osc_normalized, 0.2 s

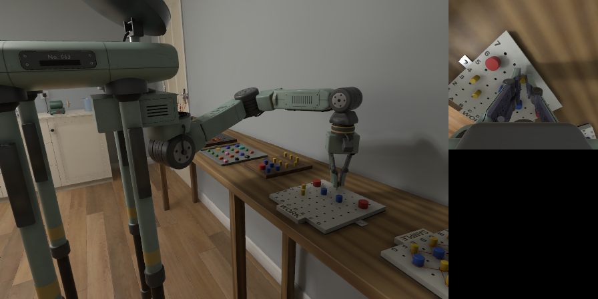R 663 -263 48, -1 0 -100, 78 -62 -1, 9. Base. Camera 6 -788 383, 44 86 -28, 88 -46 -4

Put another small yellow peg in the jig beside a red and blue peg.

[0.001, -0.001, -0.041, 0.000, 0.000, 0.000, 0.99, 0.000, 0.000, 0.000]
